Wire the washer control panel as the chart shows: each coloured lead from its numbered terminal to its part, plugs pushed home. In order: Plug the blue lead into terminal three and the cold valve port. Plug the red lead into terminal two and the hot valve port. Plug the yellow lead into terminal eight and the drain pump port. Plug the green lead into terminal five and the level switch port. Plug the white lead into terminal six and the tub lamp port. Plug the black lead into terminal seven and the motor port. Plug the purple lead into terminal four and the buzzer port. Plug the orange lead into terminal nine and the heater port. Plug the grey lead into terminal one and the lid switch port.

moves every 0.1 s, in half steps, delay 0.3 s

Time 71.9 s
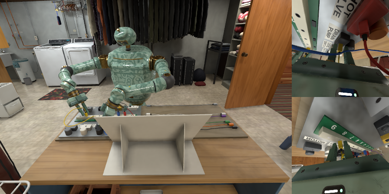C526 R398623437547582466558500581021e339571519 L430624410444582486525500403021e529571441

R481460517 L525460509
R471444523 L536444513
R469426524 L536428513
R474410520 L530410509
R482412514 L523410508
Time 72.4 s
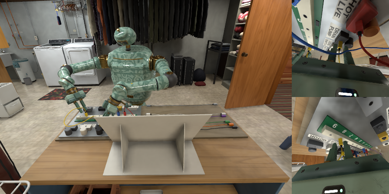C526 R393615440547582466558501581021e336568523 L435616411444582485525500403021e535567441

R491430508 L513430505
R495456504 L506456504
R499482503 L503482501
hold
L500498500
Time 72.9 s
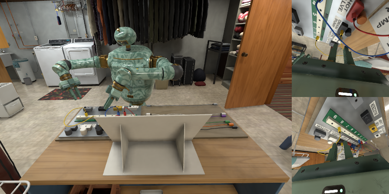C526 R389595443547582466558501581021e334560527 L441596412444582485525500403021e541557442

hold
R500498500
hold
B500503503
B500512510
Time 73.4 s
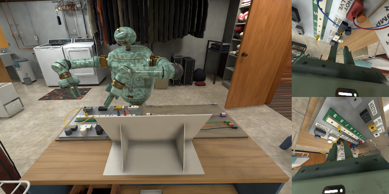C526 R389595443547582466558500581021e334560527 L441596412444582486525500403021e541556442

B500524519
R508498499501500502500 L508500499 B500535528
B500544536
B499551541
B499556545
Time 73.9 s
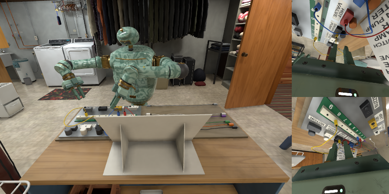C526 R405595436549582469554500584021e346560516 L458596408446582483531500405021e556556443

B499560549
B499561550
B498561549
B498557547
B499551542
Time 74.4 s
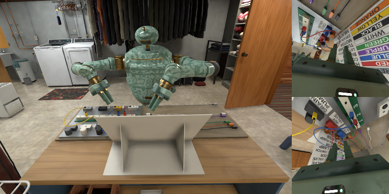C526 R452595420553582477540500592021e377560493 L509596401449582474545500411021e595556450

B500544536
B500535529
B500525520
B500514511
hold
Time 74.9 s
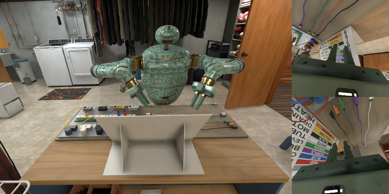C526 R502595412555582486525500597021e418560471 L562596402453582466559500419021e641557465

hold
hold
hold
hold
hold
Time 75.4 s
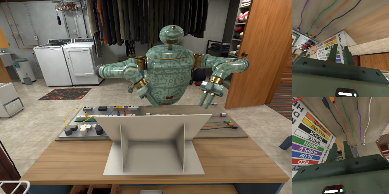C526 R511595411556582487522500598021e428560467 L571596403455582465561500421021e651557470

hold
hold
hold
R496504504500500510500 L512502506504504490500
R490510508502498524500 L526508512508508478500
R484516514506494542500 L546518520512514460500
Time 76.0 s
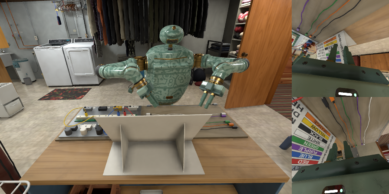C526 R511595411556582487522500598021e428560467 L571596403455582465561500421021e651556470

R478524518508494560500 L566526526518520442500
R474528518508494570500 L576528532522524432500
R470530520508492574500 L580528532524524428500
R470530520508492574500 L580528532524524428500
R472528520506494574500 L580528532524524428500
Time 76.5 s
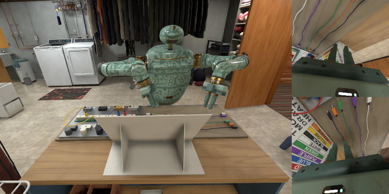C526 R507600414523597493517503598021e438551459 L583601408483596479548490413021e646548467

R472526520506494574500 L580528532524524428500
R472528520508492574500 L578528532524522430500
R472530520508492572500 L578530532522522430500
R474536520508494568500 L576538530522524432500
R480552516506494554500 L560552524518518446500
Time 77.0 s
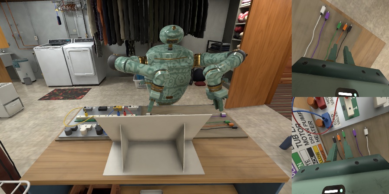C526 R500607419463593500509504600021e457542450 L603608416539592496521487403021e636543463

R486566510504496538500 L540566518512512462500
R492560506502498520500 L520560510506506480500
R498542504 L506542504
R500520504 L500522502
R500508502 L498508502
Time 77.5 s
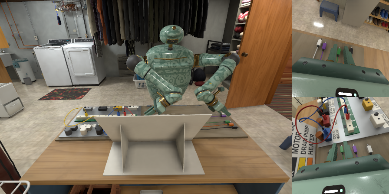C526 R493622423418558502502499600021e486547444 L621623422581558499498500400021e625551458

hold
hold
hold
hold
hold
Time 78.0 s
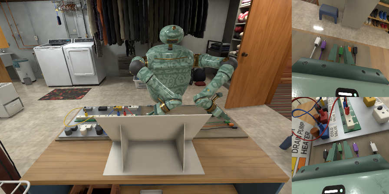C526 R493627424418557501501499600021e486550443 L621627423582558499498500400021e625553458

R502498500
L502500502
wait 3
R500502500500498500500 L500500498
R500506498 L500504496
R500514498500496500500 L498514496
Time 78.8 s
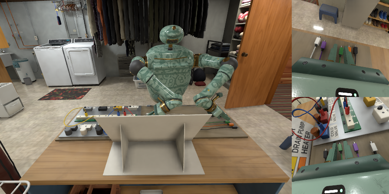C526 R493626423418557501501499600021e486550443 L621627423582558499498500400021e625553458

R500522498 L498522496
R500522500 L500522498
R500516500 L500516500
R500510500 L500508500
R500504498 L500502498
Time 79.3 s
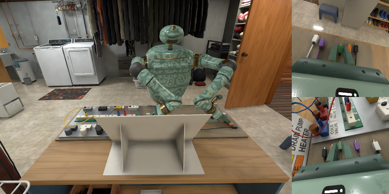C526 R493630423418557500499499600021e486553443 L621631422582558499499500400021e624556457

hold
L500502500
R498500500500500500479 L500502502500500500479
hold
hold
hold
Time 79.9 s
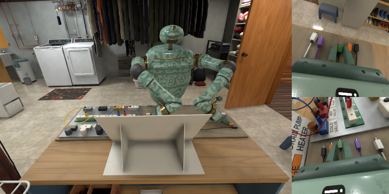C526 R493632422418557500499499600021e487555443 L621632421582557499498500400021e623558457

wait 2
R502486502 L498486502
R502470502500500498500 L496468502498500502500
R506452500498502488500e472464504 L488450502492492510500
R508442498496504476500 L478442502484484520500
R510444494496504460500 L466444502474472534500
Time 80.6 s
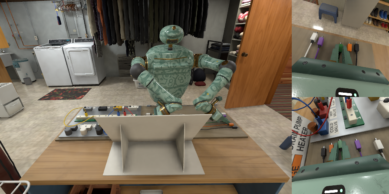C526 R494630422418557499499499600012e486552443 L621631421582558498498500400012e624555457

R514452492496506446500 L458452504466462544500
R516458492496508442500 L456456504462460548500
R516458490494508440500 L454456504460460552500
R518458490494506438500 L454456504460458554500
R518458490494506438500 L454456504460458552500e564488538
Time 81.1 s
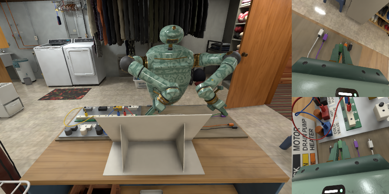C526 R496618421438579499502503600012e470544446 L614618421566575500520483404012e630544461

R516458490494506438500 L454458502460458552500
R516460490494506440500 L454458502460458552500
R518460490496508438500 L454458504460458552500
R518460492496508438500 L454458504458460552500
R516460490494506440500 L456460502460460550500
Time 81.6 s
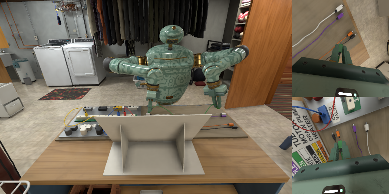C526 R501606418492600496511505599012e444547456 L601606422525595484566471431012e646537471

R514462492494506444500 L460462502464464548500
R510472494496504458500 L470472502474474536500
R508484496498502474500 L482482502484484522500
R506492498498502486500 L492492500492492510500
R502498500
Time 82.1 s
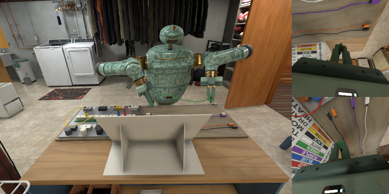C526 R506594415549587489520501598012e426558469 L588594423491586449596494473012e659539481

hold
L500500502
hold
hold
hold
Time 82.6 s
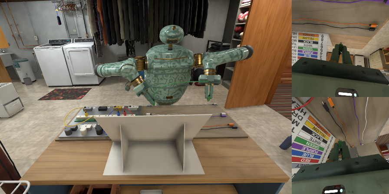C526 R507593414556582487521501598012e425559470 L586593423488582444598500478012e660539481

hold
hold
hold
hold
hold
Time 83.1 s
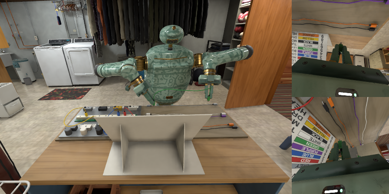C526 R507593414556582487521501598012e425559470 L586593423488582445598500478012e660539481

hold
hold
hold
B500495496
B499486488
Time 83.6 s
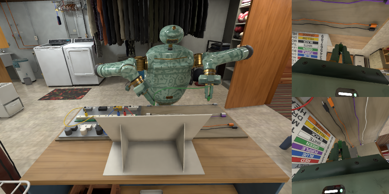C526 R507593414556582487521501598012e425559470 L586593423488582445598500478012e660539481

B499477479
B498468472
B497460465
B496454459
L496496502498500500500 B496449456
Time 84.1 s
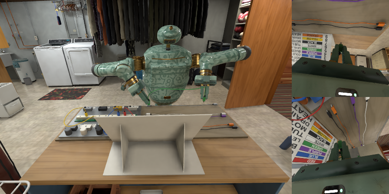C526 R496593415555582485525501597012e416559474 L576593421486582445597500474012e651539477

B496446453
B495445451
B495445452
B496448455
B497453458
